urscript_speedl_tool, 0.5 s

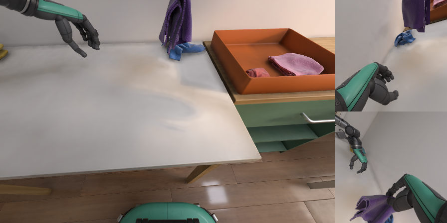R 28 50 425, -35 90 26, -72 -44 53, 1, tips 12 37 124, 22 51 126, 10 56 129, -13 48 122, -28 49 109. L -255 192 393, 5 100 6, -52 8 -85, 32, tips 15 -23 125, 21 -70 125, 4 -71 125, -12 -71 122, -28 -72 109. Base. Head 0 32. Camera 1085, 0 81 59, 100 0 0

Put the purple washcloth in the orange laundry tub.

speedl(in_tool([-0.139, -0.057, -0.037, -0.18, -0.26, 0.42]), a=5) # right
rq_move(254) # right
set_thumb([0.000, 0.000, 0.000]) # right
set_index([0.000, 0.000, 0.000]) # right
set_middle([0.000, 0.000, 0.000]) # right
set_ring([0.000, 0.000, 0.000]) # right
set_little([0.000, 0.000, 0.000]) # right
speedl(in_tool([0.000, 0.000, 0.000, 0.00, 0.00, 0.00]), a=5) # left
rq_move(170) # left
set_thumb([0.000, 0.000, 0.000]) # left
set_index([0.000, 0.000, 0.000]) # left
set_middle([0.000, 0.000, 0.000]) # left
set_ring([0.000, 0.000, 0.000]) # left
set_little([0.000, 0.000, 0.000]) # left
set_base([0.000, 0.000, 0.000])
set_head([0.00, 0.00])
